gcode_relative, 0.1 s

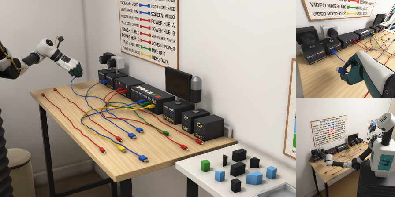R 590 -287 89, 48 -9 -87, -20 -98 0, 8, tips 16 30 124, 16 60 125, 7 45 63, -10 43 56, -22 42 51. Base. Camera -1243 -1198 600, 91 26 -31, 27 -96 -3

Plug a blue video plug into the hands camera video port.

G91 G1 X-1.7 Y-2.7 Z1.2 A0.0 B-0.2 C-1.3 S0.0
M100 (thumb) -0.5 -1.7 0.9
M100 (index) -0.3 1.8 1.9
